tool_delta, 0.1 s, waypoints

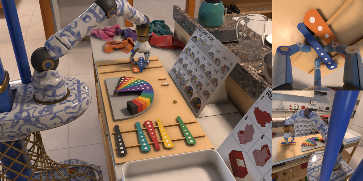R 24 755 1507, 0 100 0, -44 0 90, 40, tips 0 -28 132, 24 14 133, -24 14 132. Base. Camera 1573, -1 52 85, 100 2 0

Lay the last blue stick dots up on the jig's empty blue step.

R500500502500500500500t500500500i500500499m500500500 B500500500
